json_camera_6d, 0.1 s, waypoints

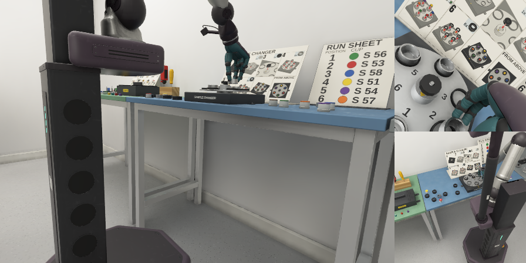R 142 -210 891, -4 98 17, 66 -10 74, 31, tips 15 23 124, 24 70 125, 5 68 125, -10 43 56, -22 42 51. Base. Camera 861, 3 -98 -17
{"arm": {"position": [0.142, -0.210, 0.891], "rotation": [-0.748, -0.140, 0.648, 0.662, -0.103, 0.742], "gripper": 0.031, "thumb": [0.015, 0.023, 0.124], "index": [0.024, 0.070, 0.125], "middle": [0.005, 0.068, 0.125], "ring": [-0.010, 0.043, 0.056], "little": [-0.022, 0.042, 0.051]}, "base": [0.000, 0.000, 0.000]}

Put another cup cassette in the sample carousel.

{"arm": {"position": [0.140, -0.201, 0.893], "rotation": [-0.754, -0.143, 0.642, 0.656, -0.109, 0.747], "gripper": 0.017, "thumb": [0.017, 0.047, 0.117], "index": [0.022, 0.056, 0.122], "middle": [0.006, 0.057, 0.121], "ring": [-0.010, 0.043, 0.056], "little": [-0.021, 0.041, 0.051]}, "base": [0.000, 0.000, 0.000]}
